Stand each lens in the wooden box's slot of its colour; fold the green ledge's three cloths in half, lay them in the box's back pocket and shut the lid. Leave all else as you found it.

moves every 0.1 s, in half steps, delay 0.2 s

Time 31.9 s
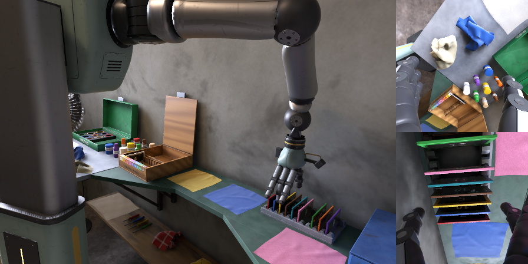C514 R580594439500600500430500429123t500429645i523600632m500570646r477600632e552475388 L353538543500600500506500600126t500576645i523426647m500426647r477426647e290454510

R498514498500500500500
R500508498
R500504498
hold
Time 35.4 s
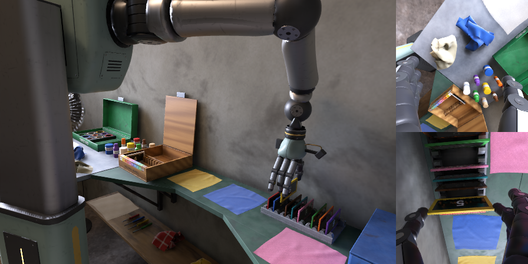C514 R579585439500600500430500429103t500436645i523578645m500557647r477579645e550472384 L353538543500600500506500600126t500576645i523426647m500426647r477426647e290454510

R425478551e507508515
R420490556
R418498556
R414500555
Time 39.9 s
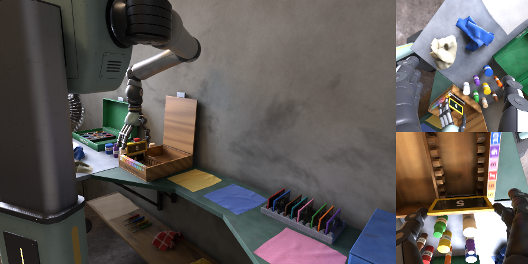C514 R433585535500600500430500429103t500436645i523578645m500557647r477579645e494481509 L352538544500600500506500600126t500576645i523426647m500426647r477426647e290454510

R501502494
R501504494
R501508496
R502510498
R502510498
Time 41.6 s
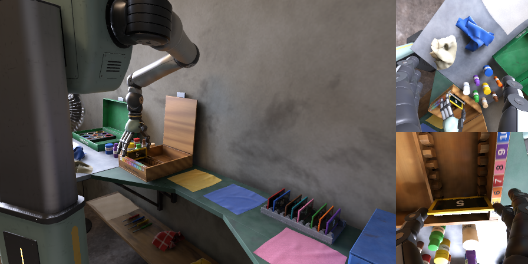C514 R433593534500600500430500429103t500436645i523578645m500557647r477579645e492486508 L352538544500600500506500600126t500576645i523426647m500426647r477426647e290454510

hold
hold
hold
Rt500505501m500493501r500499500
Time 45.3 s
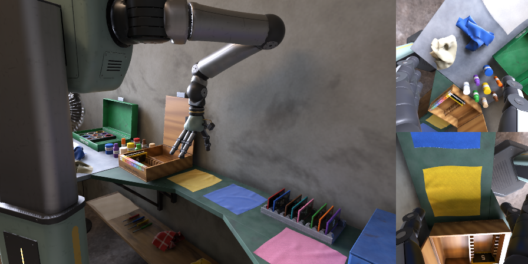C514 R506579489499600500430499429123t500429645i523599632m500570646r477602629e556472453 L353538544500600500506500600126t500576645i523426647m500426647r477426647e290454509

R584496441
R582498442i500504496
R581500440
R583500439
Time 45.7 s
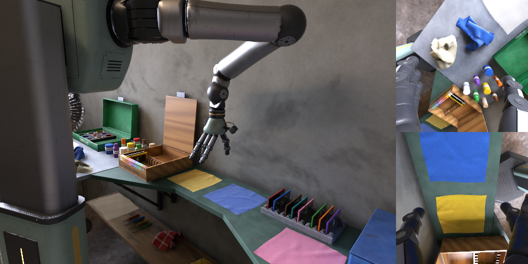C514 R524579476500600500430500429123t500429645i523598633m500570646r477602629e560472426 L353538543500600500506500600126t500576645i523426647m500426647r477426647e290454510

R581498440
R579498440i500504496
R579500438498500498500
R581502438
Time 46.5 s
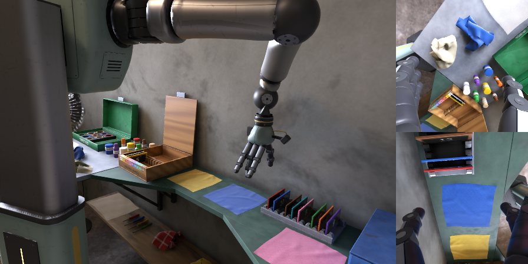C514 R560579450499600500430499429123t500429645i523598633m500570646r477602629e551475387 L353538543500600500506500600126t500576645i523426647m500426647r477426647e290454510

R577502439e484506475
R579500438i500504496
R577500439
R575504439
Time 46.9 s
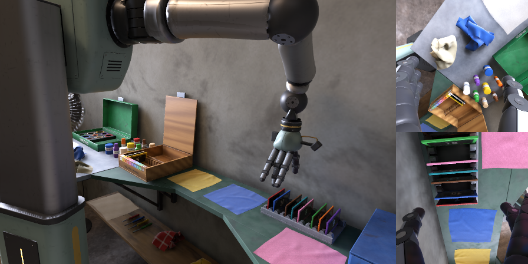C514 R577580437499600500430499429123t500429645i523598633m500570646r477602629e547475379 L353538543500600500506500600126t500576645i523426647m500426647r477426647e290454510

R575510439e506500509
R569520442i500504496e509506514
R550534459
R531544473
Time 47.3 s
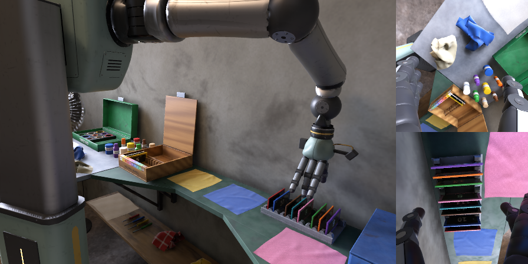C514 R594582423499600500430500429123t500429645i523597634m500570646r477602629e547474379 L353538543500600500506500600126t500576645i523426647m500426647r477426647e290453510

R517538484
R506528489i500504497
R501512496
R498502498
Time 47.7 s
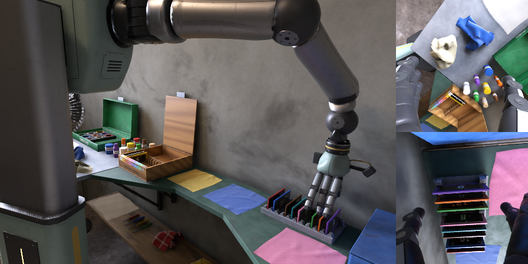C514 R601591418500600500430499428123t500429645i523597634m500570646r477602629e550475385 L353538544500600500506500600126t500576645i523426647m500426647r477426647e290454510

Ri500504496
hold
Ri500504497
hold
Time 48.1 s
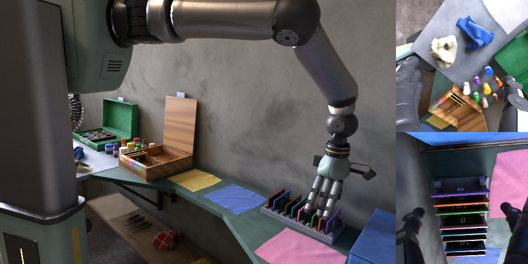C514 R601592417500600500430500429123t500429645i523600632m500570646r477602629e551475386 L353538543500600500506500600126t500576645i523426647m500426647r477426647e290454510

hold
R496496501i500501499
hold
hold
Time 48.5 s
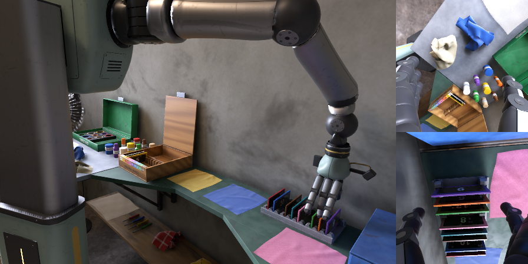C514 R601592418500600500430500429123t500429645i523603629m500570646r477602629e551475386 L353538543500600500506500600126t500576645i523426647m500426647r477426647e290454510

hold
R498504498
R498508498e506494511
R496514501500502500500e508490517
R496518501
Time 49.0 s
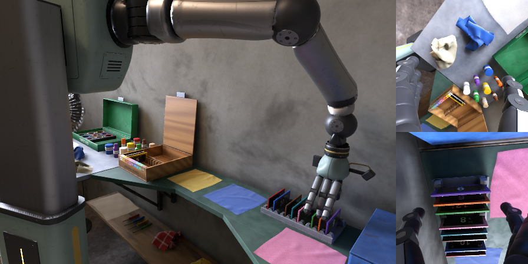C514 R601593418500600500430500429123t500429645i523602629m500570646r477602629e551475386 L353538543500600500506500600126t500576645i523426647m500426647r477426647e290454510

R498520500
R498518500
R498514498
R497510497
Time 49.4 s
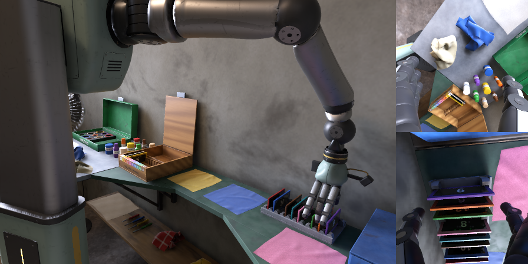C514 R601597418500600499429500429123t500429645i523602629m500570646r477602629e553474389 L353538544500600500506500600126t500576645i523426647m500426647r477426647e290454510

R498504498
hold
hold
Rt500501500m500498500
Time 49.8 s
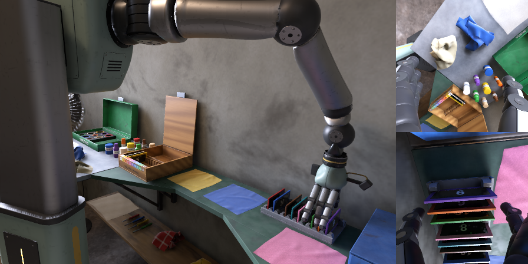C514 R601599418500600500429500429123t500429645i523602629m500570646r477602629e553475391 L353538543500600500506500600126t500576645i523426647m500426647r477426647e290454510

Rt500505500m500494500
Rt500508500m500491500
Rt500511500m500490500
Rt500509500m500495500
Rm500495500
Rt500497500m500494501
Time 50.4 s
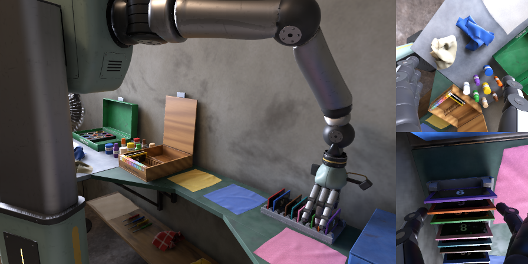C514 R601599418500600500429500429107t500436645i523602629m500561647r477602629e553475391 L353538543500600500506500600126t500576645i523426647m500426647r477426647e290454510

Rt500500501i500496503m500487502r500497502
Rt500504502i500494505m500483502r500494505
Rt500507502i500494505m500487502r500494505
Rt500512502i500494505m500486501r500494505
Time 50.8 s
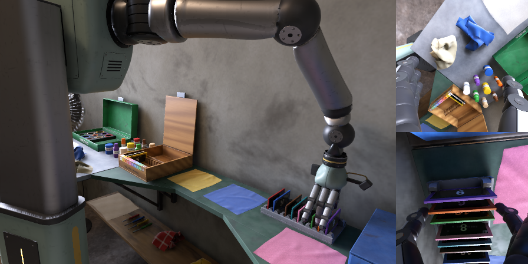C514 R601599418500600500429500429105t500436645i523602630m500559647r477602630e553475391 L353538543500600500506500600126t500576645i523426647m500426647r477426647e290454510

Ri500494505r500494505
Ri500493505r500493505
Rt500510501i500493504r500493505
hold
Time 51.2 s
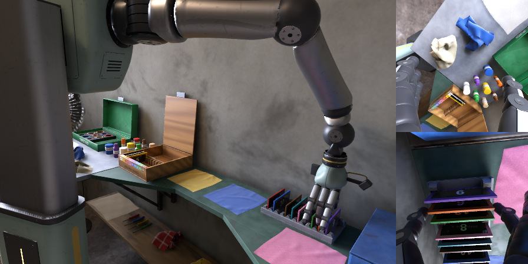C514 R601599418500600500429500429103t500436646i523595636m500557647r477595636e553475391 L353538543500600500506500600126t500576645i523426647m500426647r477426647e290454510

Ri500494503r500495503
Ri500493504r500497502
hold
R498492498i500493503r500498501
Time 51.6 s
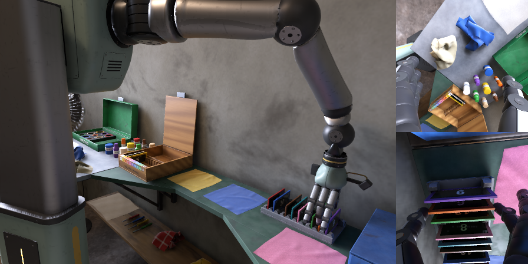C514 R601599418500600500429500429103t500437645i523587640m500557647r477588641e553475391 L353538543500600500506500600126t500576645i523426647m500426647r477426647e290454510

R498484498r500499500
R498474498
R498468498i500499501r500499501
R498462498t500510502r500496502
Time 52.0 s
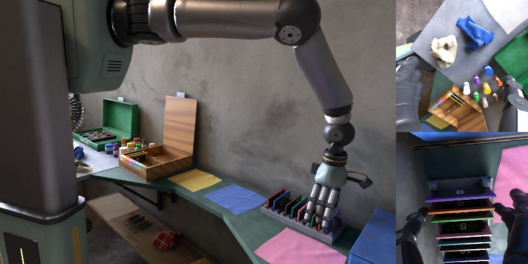C514 R601598418500600499429500429103t500437645i523579644m500557647r477585642e553474390 L353538543500600500506500600126t500576645i523426647m500426647r477426647e290454510

R498460498r500497501
R498460500r500501499
R498458500r500499500
R494446501r500497501
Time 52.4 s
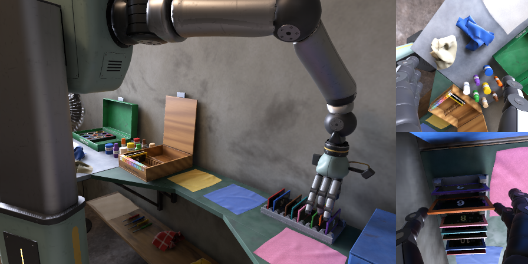C514 R601590418500600500429500429103t500437645i523578645m500557647r477582644e551473385 L353538543500600500506500600126t500576645i523426647m500426647r477426647e290454510

R485436507502500502500
R461448527
R437466548500498500500r500498501
R423484559
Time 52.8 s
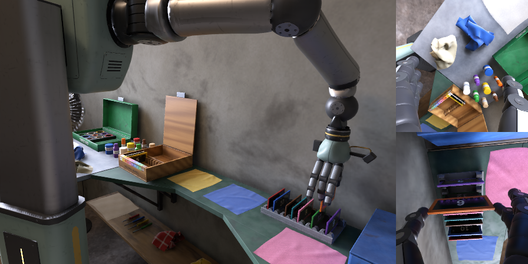C514 R599579419500600500429500429103t500437645i523578645m500557647r477580644e548471380 L353538543500600500506500600126t500576645i523426647m500426647r477426647e290454510

R419494560
R419498560
R417500561
R417500561e512510520
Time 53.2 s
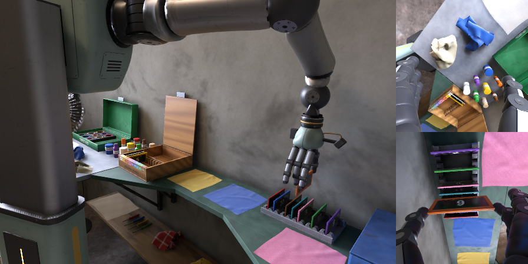C514 R584575431500600500430500429103t500437645i523578645m500557647r477578645e546470377 L353538544500600500506500600126t500576645i523426647m500426647r477426647e290454510

R419498560
R419498562
R419498560
R417498563
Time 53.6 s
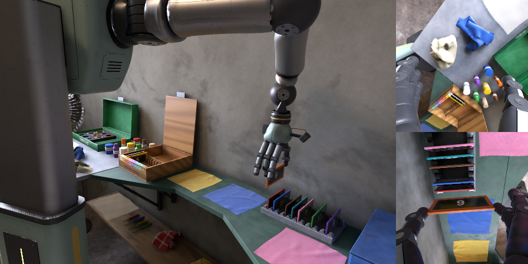C514 R566575445500600500430500429103t500437645i523578645m500557647r477578645e549471381 L353538543500600500506500600126t500576645i523426647m500426647r477426647e290454510

R415498561
R416500559
R417500561502500502500
R416500559
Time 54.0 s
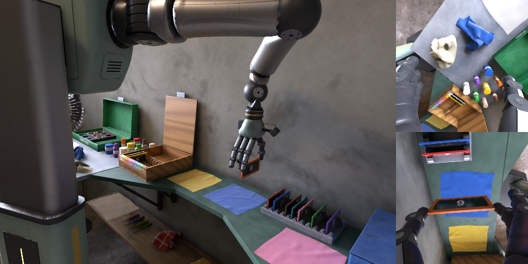C514 R548575458500600500430500429103t500437645i523578645m500557647r477578645e554472393 L353538544500600500506500600126t500576645i523426647m500426647r477426647e290454510

R416498557e520508596
R416498555e515502607
R416500557e508506613
R414500555e500514615
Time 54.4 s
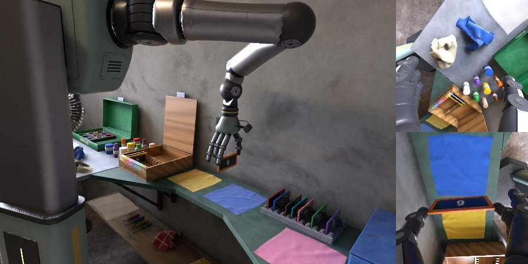C514 R530575472500600500430500429103t500437645i523578645m500557647r477578645e559474411 L353538543500600500506500600126t500576645i523426647m500426647r477426647e290454510

R413500553e494512614
R411500554e481510623
R413500551500500502500e472506618
R413500551e460494621
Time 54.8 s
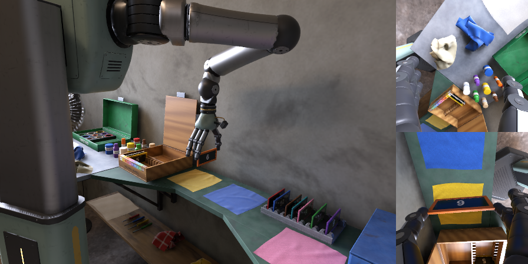C514 R512575484500600500430500429103t500437645i523578645m500557647r477578645e559476437 L353538544500600500506500600126t500576645i523426647m500426647r477426647e290454510

R413500551e452494619
R411498552e445490614
R410500550e434484610
R412498549
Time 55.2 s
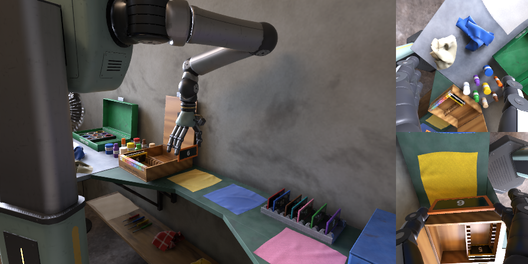C514 R493576496500600500430500429103t500437645i523578645m500557647r477578645e551476463 L353538544500600500506500600126t500576645i523426647m500426647r477426647e290454510

R412500547
R412500549
R414500549
R412500549e416488567
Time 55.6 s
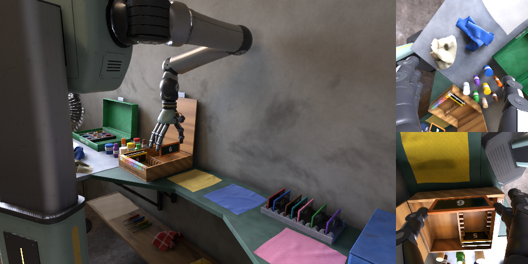C514 R473576508500600500430500429103t500437645i523578645m500557647r477578645e536475485 L352538544500600500506500600126t500576645i523426647m500426647r477426647e290454510

R414500549e411476562
R416506549e411496552
R420514546500500502500e419514540
R437524540
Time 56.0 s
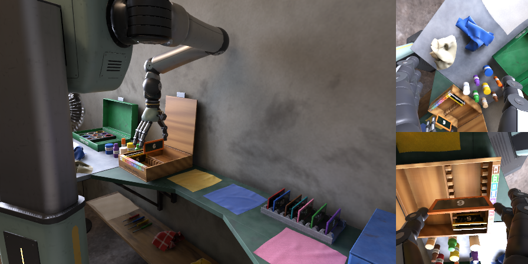C514 R454577519500600500430500429103t500437645i523578645m500557647r477578645e517474500 L352538544500600500506500600126t500576645i523426647m500426647r477426647e290454510

R452530533
R470526521
R480518512
R491508504
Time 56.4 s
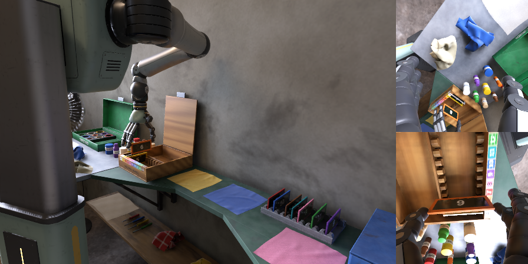C514 R439582529500600500430500429103t500437645i523578645m500557647r477578645e501478507 L352538544500600500506500600126t500576645i523426647m500426647r477426647e290454510

hold
hold
hold
hold
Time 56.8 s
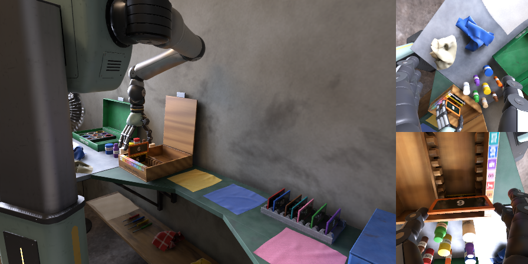C514 R436584531499600500430500429103t500437645i523578645m500557647r477578645e498480508 L352538544500600500506500600126t500576645i523426647m500426647r477426647e290454510

hold
R503498497
R505500497
hold
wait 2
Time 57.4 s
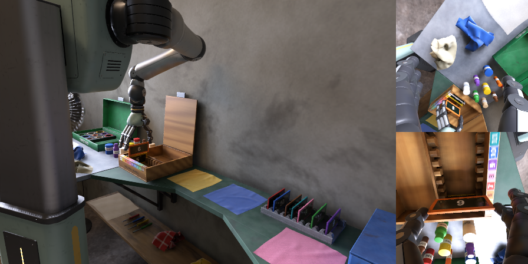C514 R437585531499600500430500429103t500437645i523578645m500557647r477578645e498480508 L352538544500600500506500600126t500576645i523426647m500426647r477426647e290454510

hold
R500500498
R500504500
R500506498
R502508498
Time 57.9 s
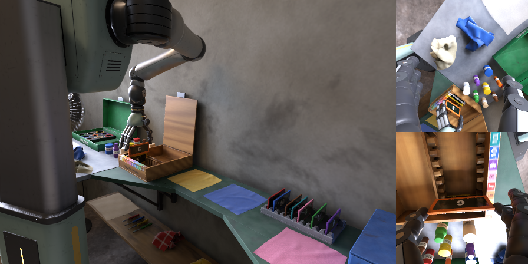C514 R437585531499600500430500429103t500437645i523578645m500557647r477578645e498480508 L352538544500600500506500600126t500576645i523426647m500426647r477426647e290454510

R502510498
R501510496
R499508496
R500508498
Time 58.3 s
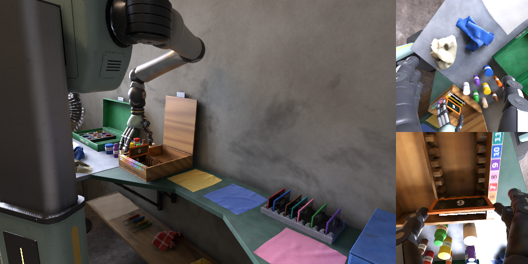C514 R437587531499600500430500429103t500437645i523578645m500557647r477578645e498481508 L352538544500600500506500600126t500576645i523426647m500426647r477426647e290454510

R502508498
R502510498t500511502m500486500
R502510498
R502508498
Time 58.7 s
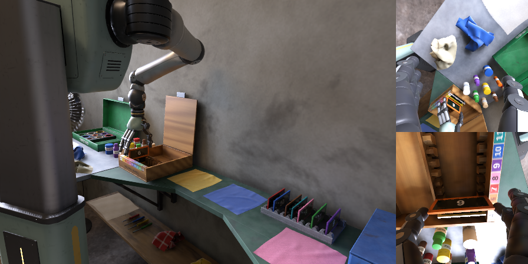C514 R437590531499600500430500429103t500437645i523578645m500557647r477578645e497483508 L352538544500600500506500600126t500576645i523426647m500426647r477426647e290454510

R502508498
R501510496
R501510496
R502508498
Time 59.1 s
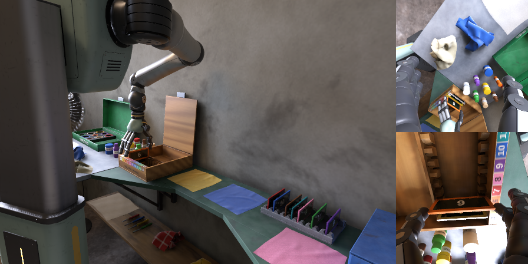C514 R437592531499600500430500429103t500437645i523578645m500558646r477578645e497484507 L352538544500600500506500600126t500576645i523426647m500426647r477426647e290454510

R500508498
R500506498
R502502498
hold
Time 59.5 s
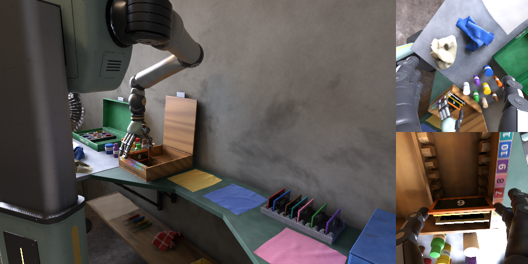C514 R437594531500600500430500429103t500437646i523578645m500558646r477578645e496486507 L352538544500600500506500600126t500576645i523426647m500426647r477426647e290454510

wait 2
Rt500506501m500492501
Rt500501500m500499500
Rt500499500m500501500
hold
Rt500499500m500501500
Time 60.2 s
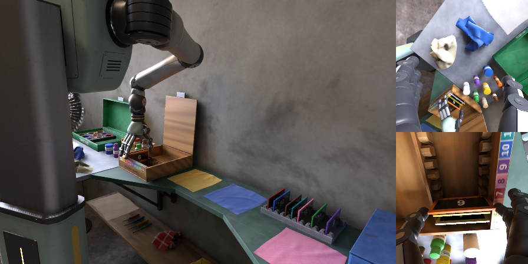C514 R437595531499600500430500429105t500436645i523578645m500559646r477578645e496486507 L352538544500600500506500600126t500576645i523426647m500426647r477426647e290454510

Rt500499500
Rt500495501m500504500
Rt500492500i500512493m500509500r500512494
Ri500514492m500509500r500516491
Ri500514492r500516491
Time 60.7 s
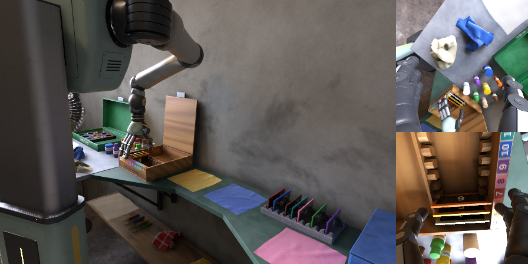C514 R437595531499600500430500429109t500434645i523578645m500561646r477578645e496486507 L352538544500600500506500600126t500576645i523426647m500426647r477426647e290454510

Rt500499500i500513491r500512491
R502496498t500501500i500511491r500510492
R502482498t500502500i500509493
R501466496i500506495r500505496
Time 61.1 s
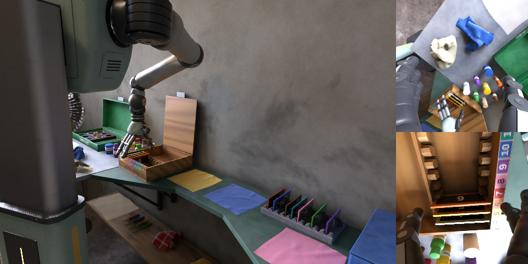C514 R437595531499600500430500429125t500427645i523593637m500570646r477595636e496486507 L352538544500600500506500600126t500576645i523426647m500426647r477426647e290454510

R507448492500500498500r500503498
R520440488
R547454472e548466488
R572476454e572476474
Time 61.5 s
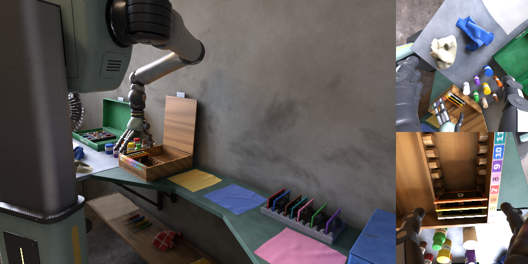C514 R437588531500600500430500429123t500429645i523602630m500570646r477602630e498482507 L352538544500600500506500600126t500576645i523426647m500426647r477426647e290454510

R587488447r500501499e579482467
R587494447
R585496447
R584496445
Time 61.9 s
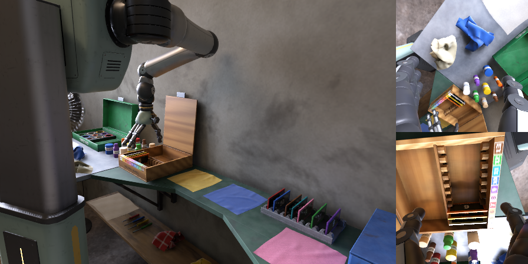C514 R451581523500600500430500429123t500429645i523602629m500570646r477601630e513476502 L352538544500600500506500600126t500576645i523426647m500426647r477426647e290454510

R586496445
R587494447
R589496446e570486428
R586496445500500498500e566482427
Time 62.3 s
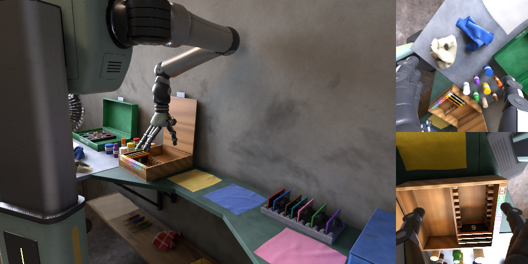C514 R469580511500600500430500429123t500429645i523602629m500570646r477601630e531474490 L352538544500600500506500600126t500576645i523426647m500426647r477426647e290455509

R586496445
R586496445
R587496447
R587498447
